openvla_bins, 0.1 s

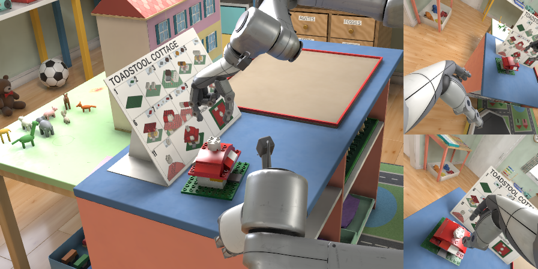R 25 -42 1212, 9 88 46, -94 -8 33, 30, tips 13 19 134, 16 83 135, 7 47 80, -11 43 71. L 105 144 854, 53 16 84, 81 -40 -43, 104, tips 9 10 133, 25 -112 135, 6 -113 135, -11 -113 131. Base. Camera 716, -7 -88 -48

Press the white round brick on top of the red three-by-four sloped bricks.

130 113 129 129 127 129 106 128 126 128 128 131 128 128 128 128 128 128 128 128 128 128 128 128 128 255 128 128 128 128 128 128 128 128 128 128 128 128 128 128 128
